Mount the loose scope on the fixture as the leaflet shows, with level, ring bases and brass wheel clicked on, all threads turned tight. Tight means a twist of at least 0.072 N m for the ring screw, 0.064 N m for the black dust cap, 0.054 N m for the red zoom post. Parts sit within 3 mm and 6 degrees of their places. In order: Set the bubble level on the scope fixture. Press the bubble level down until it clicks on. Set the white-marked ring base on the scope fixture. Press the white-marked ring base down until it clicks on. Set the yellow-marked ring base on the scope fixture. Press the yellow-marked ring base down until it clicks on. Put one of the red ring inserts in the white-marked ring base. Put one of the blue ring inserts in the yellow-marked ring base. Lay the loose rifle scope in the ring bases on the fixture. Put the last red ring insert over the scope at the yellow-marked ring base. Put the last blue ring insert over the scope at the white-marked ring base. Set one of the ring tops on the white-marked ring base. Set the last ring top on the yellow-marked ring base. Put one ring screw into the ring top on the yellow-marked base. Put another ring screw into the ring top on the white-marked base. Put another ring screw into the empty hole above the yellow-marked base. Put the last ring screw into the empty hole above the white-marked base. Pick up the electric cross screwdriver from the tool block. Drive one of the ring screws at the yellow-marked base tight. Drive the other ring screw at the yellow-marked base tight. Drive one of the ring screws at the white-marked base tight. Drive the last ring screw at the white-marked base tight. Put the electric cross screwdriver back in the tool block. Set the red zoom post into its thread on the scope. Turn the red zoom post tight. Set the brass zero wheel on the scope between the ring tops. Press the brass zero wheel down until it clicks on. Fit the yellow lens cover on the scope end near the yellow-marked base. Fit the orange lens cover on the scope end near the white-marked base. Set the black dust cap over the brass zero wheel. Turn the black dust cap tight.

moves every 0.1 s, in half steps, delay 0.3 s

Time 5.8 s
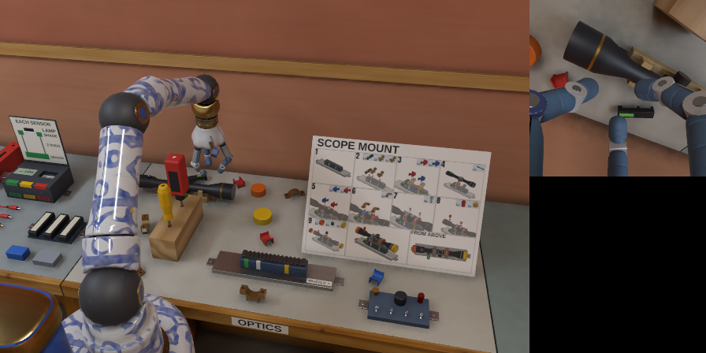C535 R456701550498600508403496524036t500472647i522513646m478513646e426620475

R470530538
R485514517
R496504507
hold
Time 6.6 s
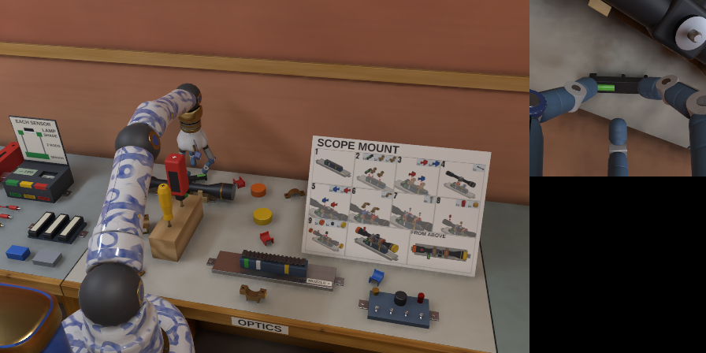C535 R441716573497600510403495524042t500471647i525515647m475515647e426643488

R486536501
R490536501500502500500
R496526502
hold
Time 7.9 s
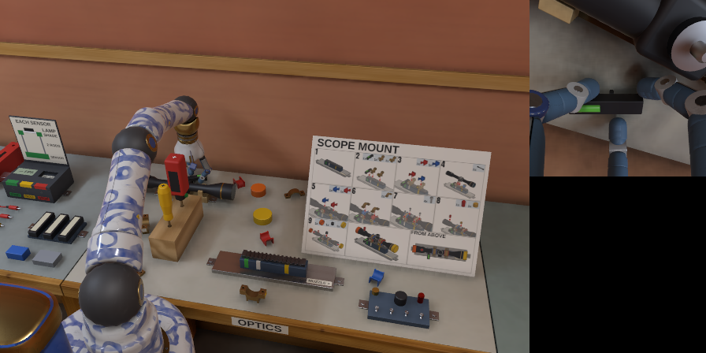C535 R438725573497599510404495527037t500474647i523513647m476514647e424645488

Rt500506500i496497500m505498500
Rt500506500i496497500m505497500
Rt500501500i495497500m500499500
Rt500499499i495497500
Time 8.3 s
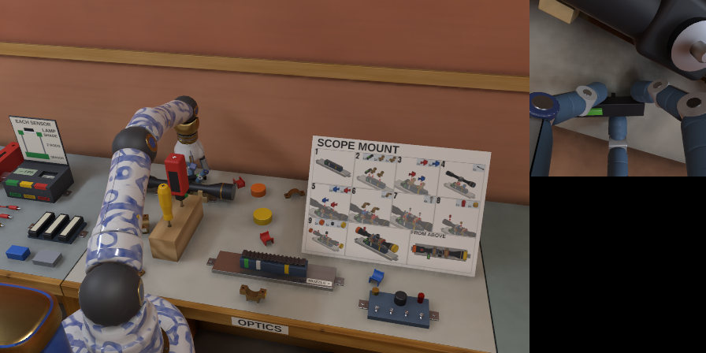C535 R438725573497599510404495527026t500481647i519511647m481511647e424645488

Ri494497499
Ri494497499
Ri494497499m501500499
Rt500502499i497499498m504498498
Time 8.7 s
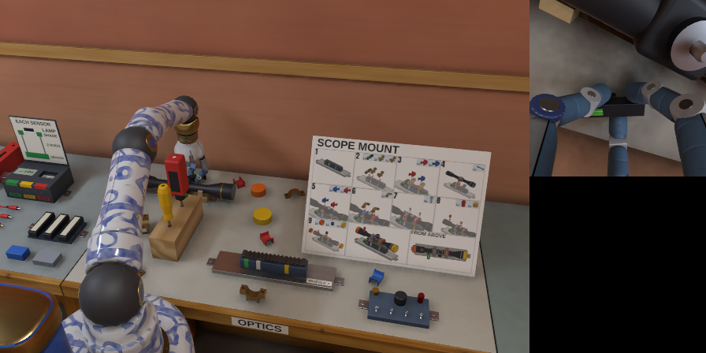C535 R438725573497599510404495527020t500484647i515508647m481511648e424645488

Rt500505498i494498496m509496496
Rt500506498i493497496m510495496
hold
hold
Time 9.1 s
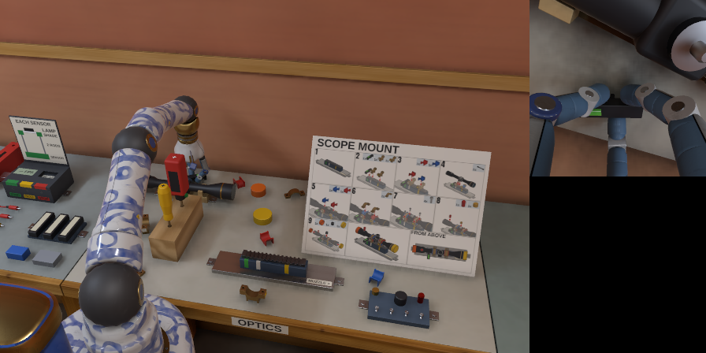C535 R438725573497599510404495527018t500483647i511505647m480510647e424645488

Ri494499497
hold
Ri494500498
hold
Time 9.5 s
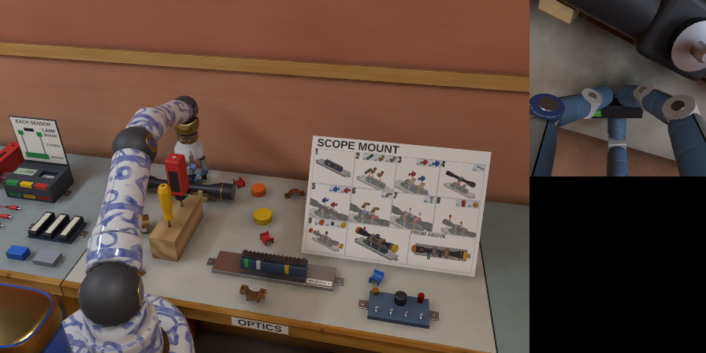C535 R438725573497599510404495527014t500486646i510503645m481510647e424645488

hold
hold
hold
hold
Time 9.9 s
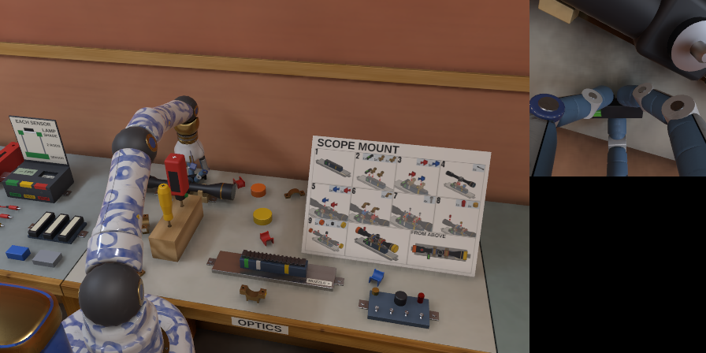C535 R438725573497599510404495527013t500487646i509503646m481510647e424645488

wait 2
R500482500
R503460499500504500500i494501497m509495496
R514430499500514500500
R526406495500524500500
R546406472500536500500
R563422443500544500500e493414458
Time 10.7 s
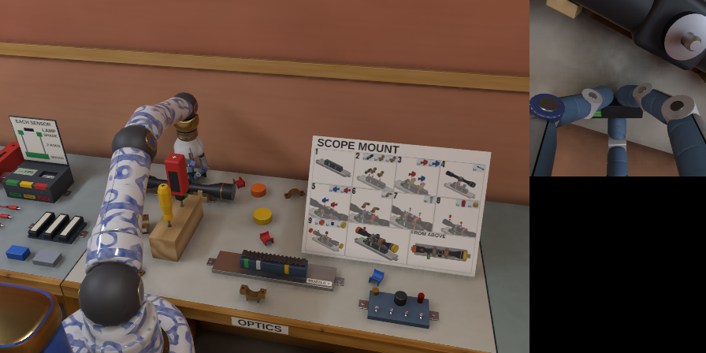C535 R438722573497599510404495529013t500487646i509503646m481510647e424644488

R576452418500552500500e486410449
R583478403497558501500i494502498m509494496e488418446
R581494395497564501500e490430447
R577498390498570499500i495499498m509496497e489438449
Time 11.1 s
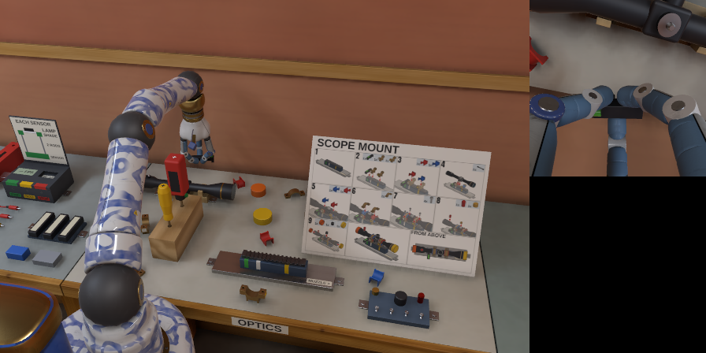C535 R447704567500599511414494551013t500487646i509503645m481510647e425631482

R566502384498574499500e485448451
R559506381497578501500e483456455
R551508379497580501500m509495496
R544510374496582500500i494500498
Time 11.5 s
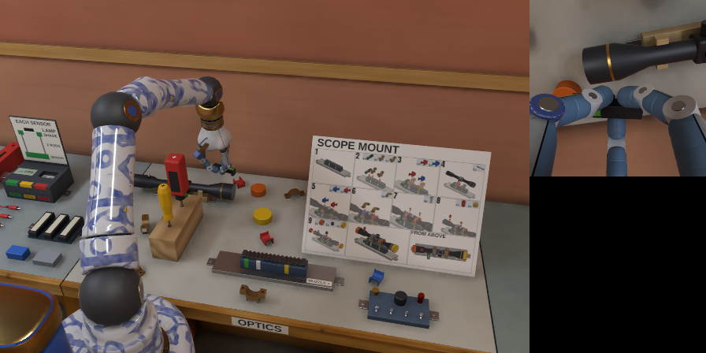C535 R464701545504599511446493584013t500487646i509503645m481510647e422615471

R533508370496580500500
R524504369498578499500e475468452
R513504372498572499500e475470452
R507508378497564501500e480474455
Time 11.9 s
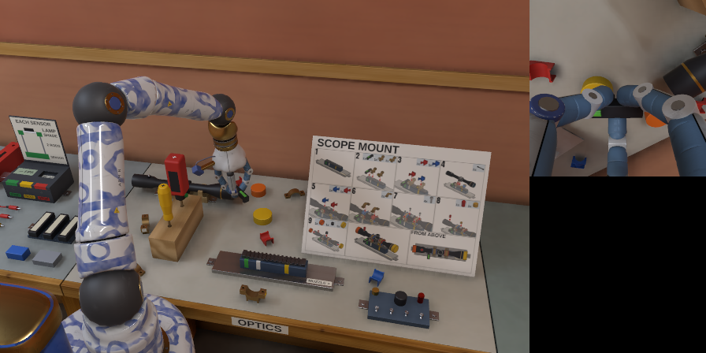C535 R475702519509599506500494600013t500487646i510502645m482510647e420606461

R507522392496552500500
R508532411496540500500
R505534438498526499500
R504526463498514499500
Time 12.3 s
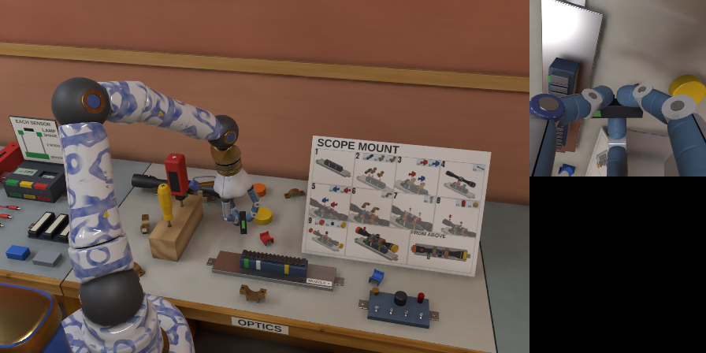C535 R478703492510599502551493586013t500487646i509502645m481510647e416599450

R503514483
hold
hold
hold
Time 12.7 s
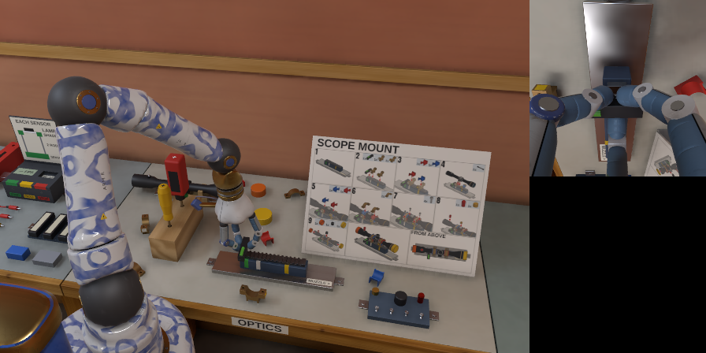C535 R479710478510599499567494574013t500487646i509502645m481510647e416598447

R501508498498502492500
R501514494496502484500
R500514496497502486500
R501512498
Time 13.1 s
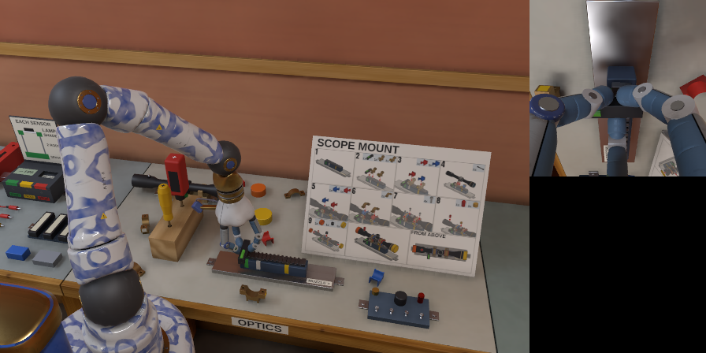C535 R479710477511599498568494573013t500487646i509502645m481510647e416598448

R500512500
R500510500
hold
Ri496500499
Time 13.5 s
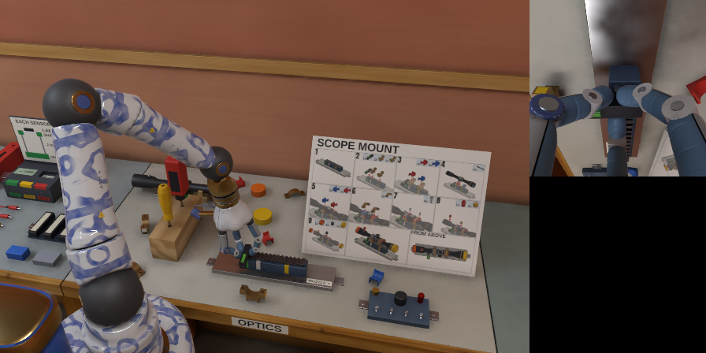C535 R480713477519598496568490573013t500487646i509502645m481510647e412600450

hold
hold
R500500500
hold
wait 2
